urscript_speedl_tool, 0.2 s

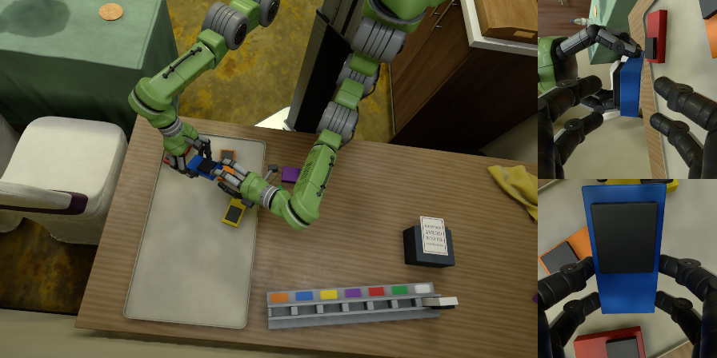R -125 856 387, 34 91 -22, -54 0 -84, 46, tips 18 -31 146, 18 31 146, -18 31 146, -18 -31 146. L -49 815 338, -78 36 50, 30 93 -20, 44, tips 19 30 147, 18 -30 147, -18 -30 147, -18 30 147. Base. Camera 981, 9 92 37, 100 -10 0

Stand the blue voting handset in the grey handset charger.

speedl(in_tool([0.000, 0.000, 0.000, 0.00, 0.00, 0.00]), a=5) # right
rq_move(193) # right
set_thumb([0.000, 0.000, 0.000]) # right
set_index([0.000, 0.000, 0.000]) # right
set_middle([0.000, 0.000, 0.000]) # right
set_ring([0.000, 0.000, 0.000]) # right
speedl(in_tool([0.007, 0.000, 0.116, 0.00, 0.00, 0.00]), a=5) # left
rq_move(187) # left
set_thumb([0.000, -0.031, -0.010]) # left
set_index([0.000, 0.047, -0.010]) # left
set_middle([0.000, 0.051, -0.010]) # left
set_ring([0.000, -0.050, -0.010]) # left
set_base([0.000, 0.000, 0.00])
